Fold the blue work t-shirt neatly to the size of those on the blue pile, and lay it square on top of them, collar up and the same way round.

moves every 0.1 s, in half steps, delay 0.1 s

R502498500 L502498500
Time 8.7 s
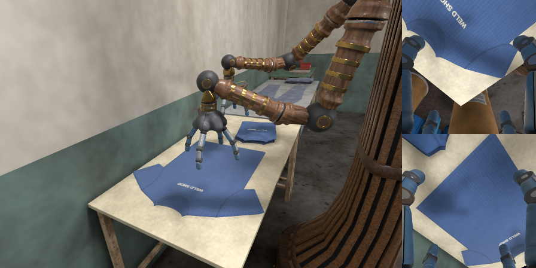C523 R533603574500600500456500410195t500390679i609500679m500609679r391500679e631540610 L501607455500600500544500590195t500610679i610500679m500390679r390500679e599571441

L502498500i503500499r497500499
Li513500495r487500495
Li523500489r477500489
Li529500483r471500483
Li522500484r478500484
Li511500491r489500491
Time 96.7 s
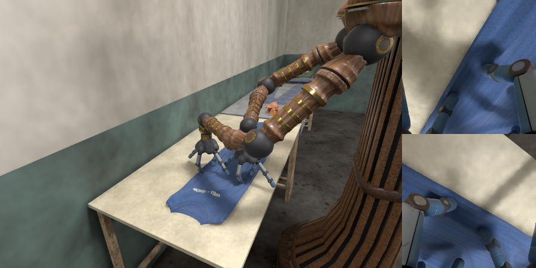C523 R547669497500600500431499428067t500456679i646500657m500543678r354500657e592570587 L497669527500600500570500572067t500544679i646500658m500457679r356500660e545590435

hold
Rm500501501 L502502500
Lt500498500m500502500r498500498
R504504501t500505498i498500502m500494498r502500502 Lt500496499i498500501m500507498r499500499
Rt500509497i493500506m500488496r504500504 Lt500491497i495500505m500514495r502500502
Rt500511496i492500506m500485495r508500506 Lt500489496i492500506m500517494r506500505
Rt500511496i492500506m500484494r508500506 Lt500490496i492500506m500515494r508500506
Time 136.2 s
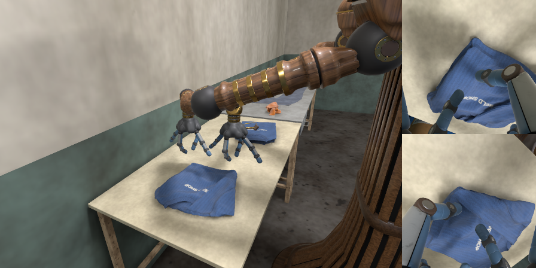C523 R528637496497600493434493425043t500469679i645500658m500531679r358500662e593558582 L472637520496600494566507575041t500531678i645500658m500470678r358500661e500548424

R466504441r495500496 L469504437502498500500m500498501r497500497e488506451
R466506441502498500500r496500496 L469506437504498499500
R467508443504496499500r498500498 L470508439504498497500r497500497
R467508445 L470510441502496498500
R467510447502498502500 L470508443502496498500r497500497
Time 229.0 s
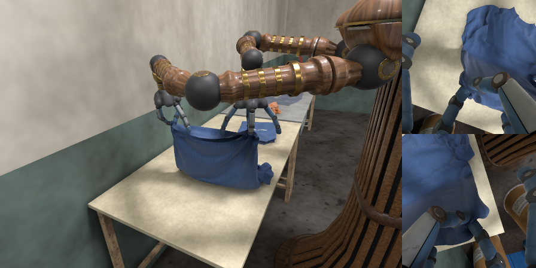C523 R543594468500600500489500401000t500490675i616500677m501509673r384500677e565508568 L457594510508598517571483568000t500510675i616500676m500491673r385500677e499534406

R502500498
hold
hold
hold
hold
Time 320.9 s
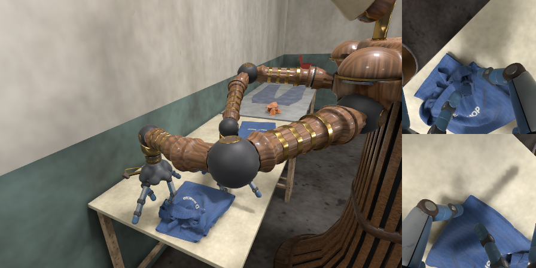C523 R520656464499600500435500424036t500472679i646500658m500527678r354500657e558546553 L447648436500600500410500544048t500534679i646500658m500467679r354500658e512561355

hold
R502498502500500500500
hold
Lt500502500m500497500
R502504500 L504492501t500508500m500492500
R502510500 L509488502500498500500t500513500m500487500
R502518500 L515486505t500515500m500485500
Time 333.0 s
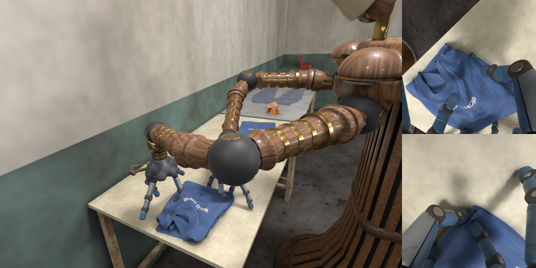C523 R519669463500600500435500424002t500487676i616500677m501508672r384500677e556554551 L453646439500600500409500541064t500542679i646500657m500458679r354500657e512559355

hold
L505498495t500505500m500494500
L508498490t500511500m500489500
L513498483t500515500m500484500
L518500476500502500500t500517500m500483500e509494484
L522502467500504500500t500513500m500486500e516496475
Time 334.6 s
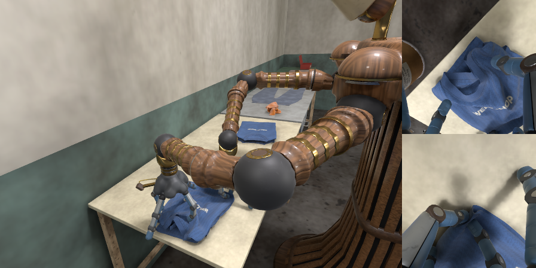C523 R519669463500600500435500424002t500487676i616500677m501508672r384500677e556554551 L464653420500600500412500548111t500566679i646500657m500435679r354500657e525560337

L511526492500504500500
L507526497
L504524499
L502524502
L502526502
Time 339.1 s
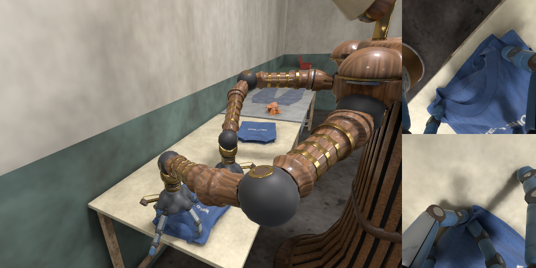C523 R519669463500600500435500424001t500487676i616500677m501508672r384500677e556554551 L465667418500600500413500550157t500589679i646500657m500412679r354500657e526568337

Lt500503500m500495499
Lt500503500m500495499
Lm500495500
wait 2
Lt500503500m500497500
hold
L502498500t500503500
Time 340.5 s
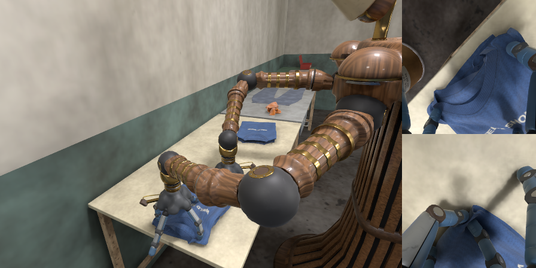C523 R519669463500600500435500424001t500487676i616500677m501508672r384500677e556554551 L465667418500600500413500550177t500597679i646500657m500401679r354500657e526569337

L502498500
Lt500503500m500496499
hold
Lt500503500m500496499
Lt500503500m500496500
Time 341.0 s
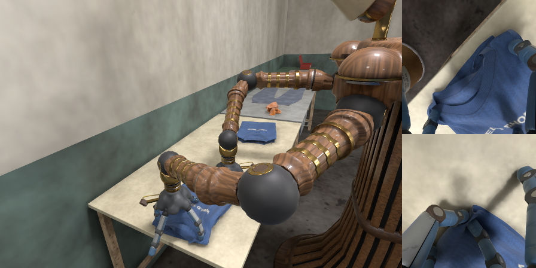C523 R519669463500600500435500424001t500487676i616500677m501508672r384500677e556554551 L465667417500600500413500550188t500603679i646500657m500395678r354500657e525567337

hold
hold
Lt500503500m500497500
L502498500
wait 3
L502490500t500498500m500501500
L502482500t500496501m500505502
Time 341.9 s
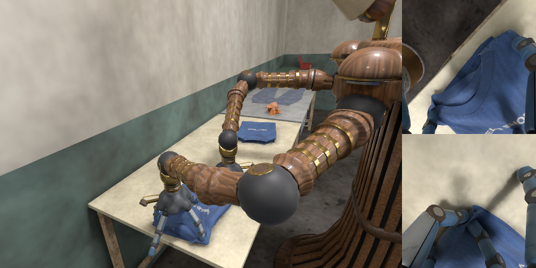C523 R519669463500600500435500424001t500487676i616500677m501508672r384500677e556554551 L465666417500600500413500550195t500607679i646500657m500391679r354500657e525567337

L502468502t500489503i497500503m500516505r504500503
L502458502t500482504i493500506m500527506r508500506
L502452502t500483503i492500507m500526505r508500506
L502452502i492500506m500517502r508500506
L502452502t500516496i506500495m500479494r493500495
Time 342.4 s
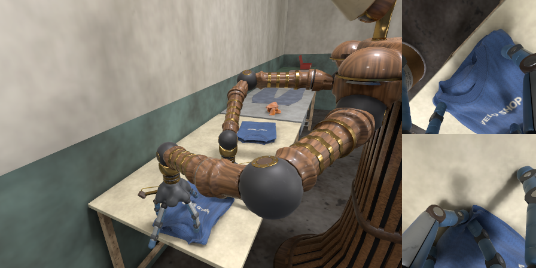C523 R519669463500600500435500424001t500487676i616500677m501508672r384500677e556554551 L465655417500600500413500550146t500586683i638500664m500421685r363500664e526562335

L502456500e496474503
L502466500
L502480502t500505498
hold
Lt500501500
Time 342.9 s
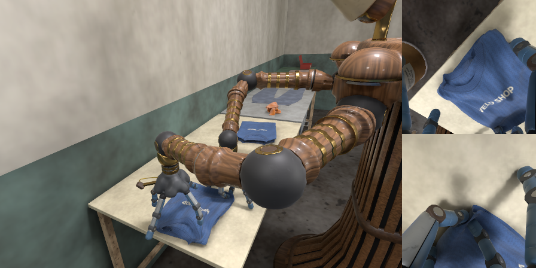C523 R519669463500600500435500424001t500487676i616500677m501508672r384500677e556555551 L465648417500600500413500550190t500605679i645500659m500396679r355500659e526557335

R502498502 Lt500499500
hold
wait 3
L502496502t500498500m500501500
L501496504t500493500m500507500
L501498506500498500500t500488500m500511500
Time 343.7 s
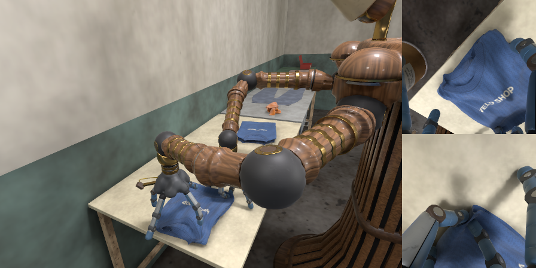C523 R519669463500600500435500424001t500487676i616500677m501508672r384500677e556554551 L465648417500600500413500550187t500603679i645500659m500396679r355500659e526557335

L500498508500496500500t500490500m500511500
L498498513500496500500t500493500m500511500
L497498515500496500500t500496500m500511500
L495498517500494502500t500496500m500511500
L496496521500494502500t500494500m500511500
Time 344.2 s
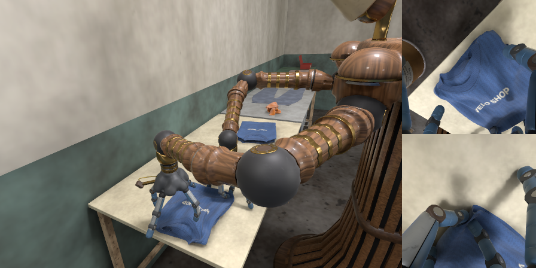C523 R519669463500600500435500424001t500487676i616500677m501508672r384500677e556554551 L464648420500600500411500546155t500589679i645500659m500415679r355500659e524558338

L494496523500494500500t500492500m500511500
L493498526500492500500t500492500m500511500
L493498530500490500500t500492500m500512500
L494496532500490500500t500492500m500512500
L492496532500490502500t500492500m500512500
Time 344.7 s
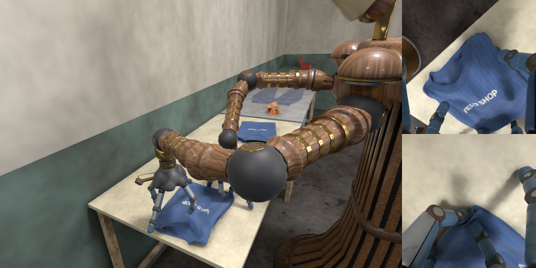C523 R519669463500600500435500424001t500487676i616500677m501508672r384500677e556554551 L461648427500600500408500539126t500577679i645500659m500432679r355500659e519559344

L492498532500490502500t500492500m500512500e477498531
L494498532500488500500t500490500m500512500e480498532
L494496534500488500500t500488500m500513500
R502500500 L494496534500490502500t500488500m500513500
L498500531500490500500t500488500m500513500
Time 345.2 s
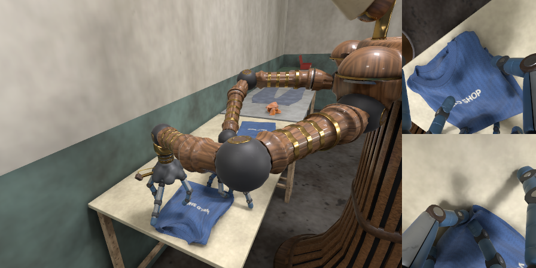C523 R519669463500600500435500424001t500487676i616500677m501508672r384500677e556554551 L459648436500600500404500529091t500561679i645500659m500451679r355500659e515559351

L496496531500490500500t500488500m500513500
L498498533500490502500t500488500m500513500
L498498531500488502500t500488500m500512500
L500496531500488500500t500488500m500507499
L500498531500490500500t500487500m500504499
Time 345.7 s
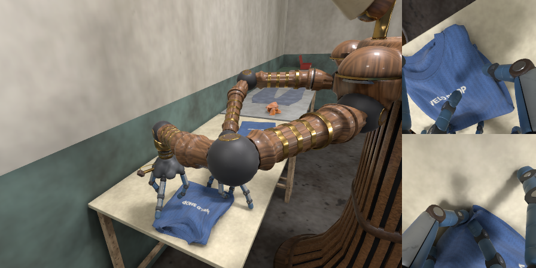C523 R519669463500600500435500424001t500487676i616500677m501508672r384500677e556554551 L457648445500600500402500518052t500541679i645500659m500470680r355500659e511560358

L502498532500490502500m500502499
L502498530500490502500t500495497i499500500m500510496r500500499e485498529
L504498530500488500500t500498500i501500499m500501500r499500499
L504496530500486500500t500497499m500503499
L506496529500484500500t500491497i501500499m500509495r500500499
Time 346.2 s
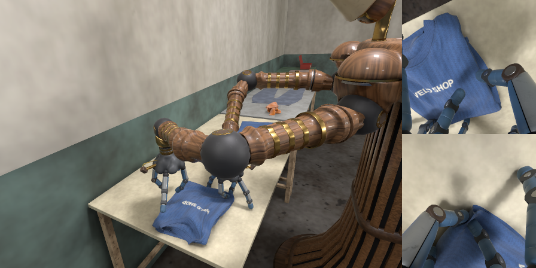C523 R519669463500600500435500424001t500487676i616500677m501508672r384500677e556554551 L457648453500600500400500507035t500530678i642500661m500476677r358500661e508560364

L508500531500482500500t500499500i503500497m500497501r497500497
L506500531500480500500t500501500m500499500
L506500531500480500500t500503503i505500496m500492504r497500497
L506500531500480502500r497500497
L508500531500480502500t500500501
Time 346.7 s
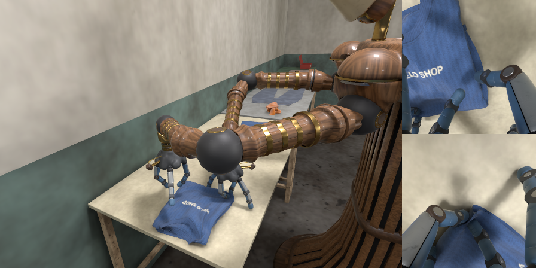C523 R519669463500600500435500424001t500487676i616500677m501508672r384500677e556555551 L458648462500600500401500488033t500528678i644500660m500475678r360500663e505561371

L508500533500480500500r497500497e490502530
L508502531500480500500r497500497
L508502531500480500500
L510504531500478500500r495500496
L510504529500478500500
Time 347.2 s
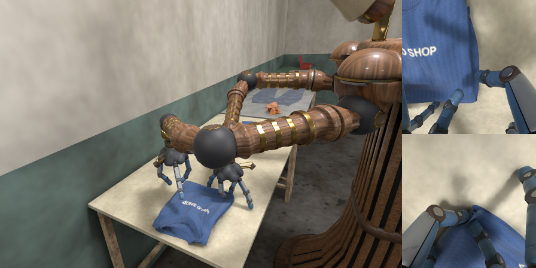C523 R519669463500600500435500424001t500487676i616500677m501508672r384500677e556555551 L460649470500600500405500468035t500527679i646500657m500472679r363500665e503562378

L510504529500480502500r494500495
L510502529500480502500r495500496
L512504528500480500500r495500496e493502528
L513504526500480500500e495506525
L513504524500482500500e496508521
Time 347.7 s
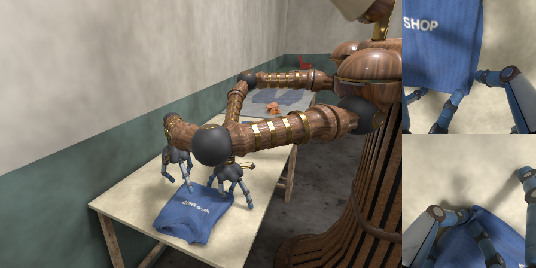C523 R519669463500600500435500424001t500487676i616500677m501508672r384500677e556554551 L462651478500600500414500450035t500527679i646500657m500472679r355500659e502563384

L515504524502484500500r498500498
L514506522500484500500
L514506520500484500500
L516508519500486500500
L516508519500488502500
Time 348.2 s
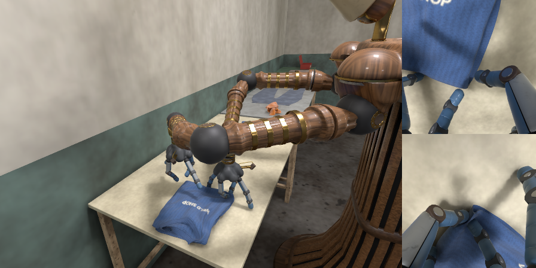C523 R519669463500600500435500424001t500487676i616500677m501508672r384500677e556555551 L465653484500600500423500436035t500527679i646500657m500472679r356500659e501565388

L516508517500488502500
L515508513500488500500
L512508512500490500500
L512508510500492500500
L512506508500494500500
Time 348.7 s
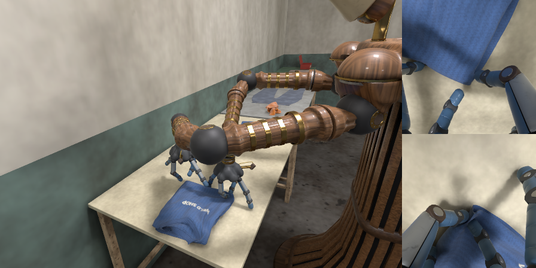C523 R519669463500600500435500424001t500487676i616500677m501508672r384500677e556555551 L469656488500600500431500428035t500527679i646500657m500472679r356500659e501567390

L509502506500494500500
L507502507500494500500
L507502505
L507500503500498500500
L505498503
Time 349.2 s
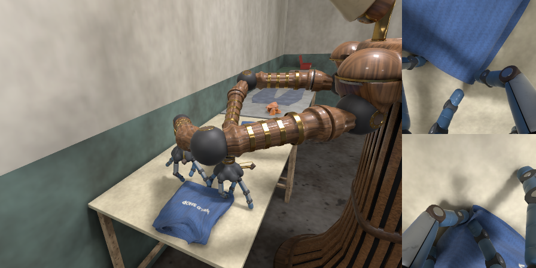C523 R519669463500600500435500424001t500487676i616500677m501508672r384500677e556555551 L471658489500600500434500425035t500527679i646500657m500472679r356500659e501568391

hold
hold
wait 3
L502500502
hold
hold
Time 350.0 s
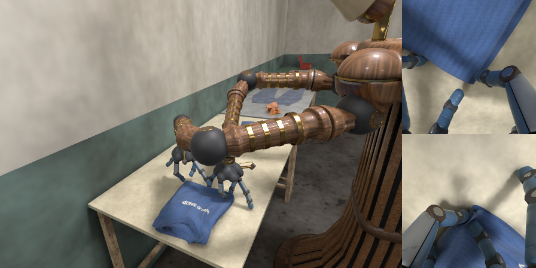C523 R519669463500600500435500424001t500487676i616500677m501508672r384500677e556555551 L471658490500600500434500425035t500527679i646500657m500472679r356500659e501569392

hold
L504500501e499498506
L504506501
L504516501
L506524501
L506526501
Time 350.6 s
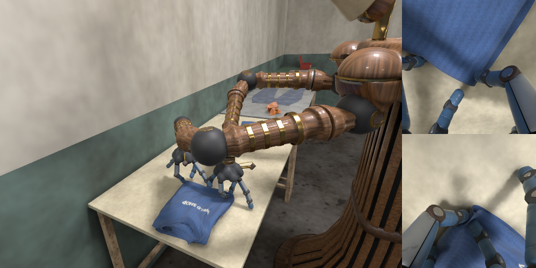C523 R519669463500600500435500424001t500487676i616500677m501508672r384500677e556554551 L471661490500600500434500425035t500527679i646500657m500472679r356500659e501570392

L506526501
L508526500
L508524499
L504518499e501506504
L504510501e500506508
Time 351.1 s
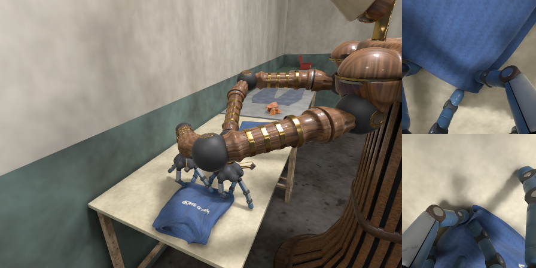C523 R519669463500600500435500424001t500487676i616500677m501508672r384500677e556554551 L472668490500600500434500425034t500527678i646500657m500472679r356500659e501574392

L504506501e501508504
Lt500502501
Lt500500501m500502500r498500498
Lt500499500i499500501m500505498r499500499
Lt500500501i499500500m500502500r498500498
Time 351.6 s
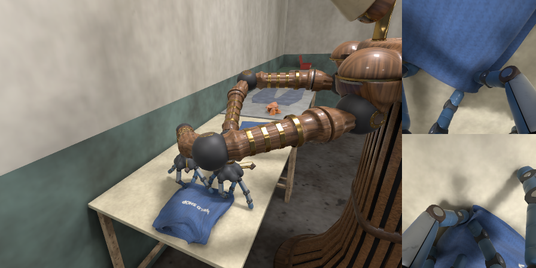C523 R519669463500600500435500424001t500487676i616500677m501508672r384500677e556555551 L472669490499600499434499425032t500525678i646500657m500474679r357500660e501574393

Lt500499499m500504498
Lt500492496i495500504m500514493r501500500
Lt500485492i494500505m500523487r504500503
Lt500483491i492500506m500524485r507500505
Lt500485491i492500506m500520486r505500504
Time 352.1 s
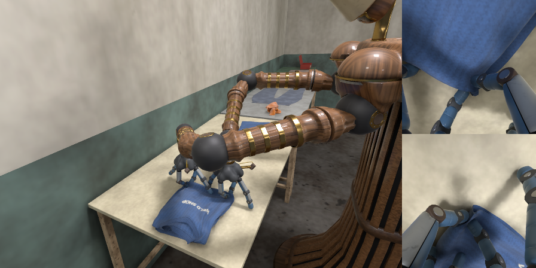C523 R519669463500600500435500424001t500487676i616500677m501508672r384500677e556555551 L472669490500600500434500425004t500515673i639500663m500491670r366500667e501574393

Lt500487493i492500506m500517489r503500502
Li492500505r501500501
Lt500487492i492500505m500518488
Lt500485491i492500505m500520487r503500502
L502500502t500484491i492500504r502500501
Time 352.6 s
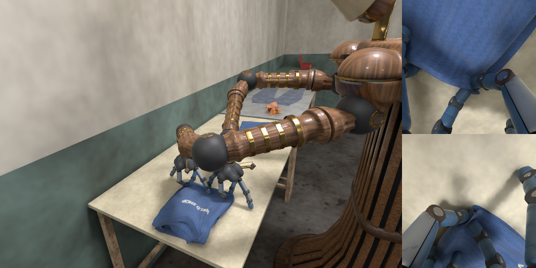C523 R519669463500600500435500424001t500487676i616500677m501508672r384500677e556554551 L472669490500600500434500425003t500515674i627500671m500492671r370500670e501574392

Lt500483490i492500504m500520486
Lt500483489i493500504m500521485r502500501
Lt500483489i495500503r504500502
Li495500503r504500502
Lr504500502
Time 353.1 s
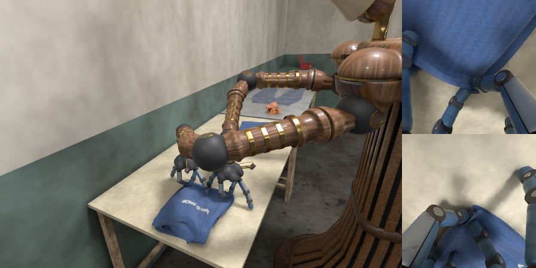C523 R519669463500600500435500424001t500487676i616500677m501508672r384500677e556554551 L472669490500600500434500425002t500513675i618500676m500492672r375500673e501574393

Li498500501m500522484r505500502
hold
Lr505500502
Lr505500502
R502498502 L502500502
R505496503 L505496503
R505490505 L505492507
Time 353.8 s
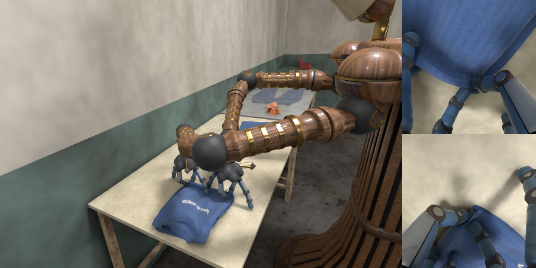C523 R520669464500600500435500424001t500487676i616500677m501508672r384500677e556554551 L473669490500600500434500425002t500513675i616500677m500492672r384500677e501574393

R508486509 L506486509
R509482513 L509480513
R509480515 L511476514
R514480518 L514478518
R517484523 L517482523
